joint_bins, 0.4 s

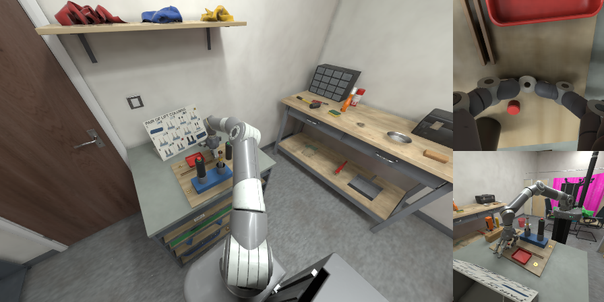R joints 43 66 38 61 -59 73 -14, 719 -297 874, 4 -1 -100, 98 -22 4, 18, tips 0 -23 158, 30 115 165, 0 18 160, -30 115 165. Torso joints 783. Camera 7 107 1658, 59 -44 -68, -60 -80 0

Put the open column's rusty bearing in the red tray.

136 100 135 156 132 135 154 43 128 127 128 128 134 123 128 132 128 128 134 123 128
